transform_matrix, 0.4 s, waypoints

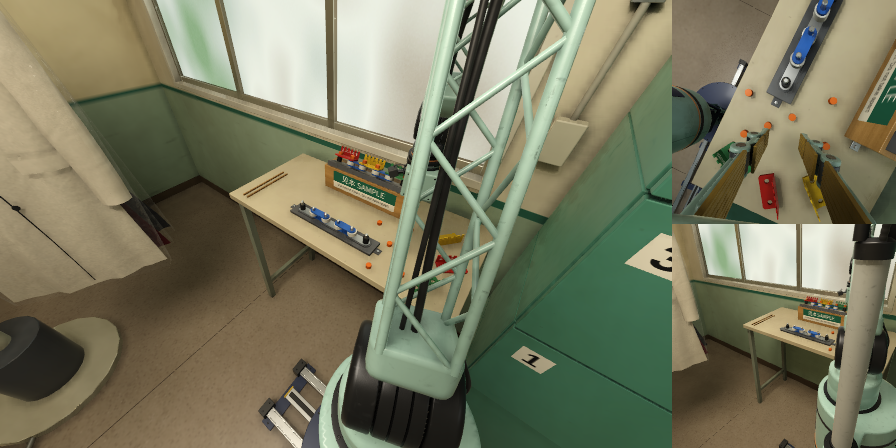R 215 -450 106, 2 0 -100, 32 -95 1, 59. Base. Camera 31 144 665, 45 -58 -68, -79 -61 0
matrix: 0.947 0.321 0.025 0.215 0.321 -0.947 0.003 -0.450 0.025 0.005 -1.000 0.106; gripper: 0.059
base: 0.000 0.000 0.000

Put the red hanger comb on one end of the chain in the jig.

matrix: 0.829 0.559 -0.002 0.051 0.559 -0.829 0.000 -0.488 -0.002 -0.001 -1.000 0.085
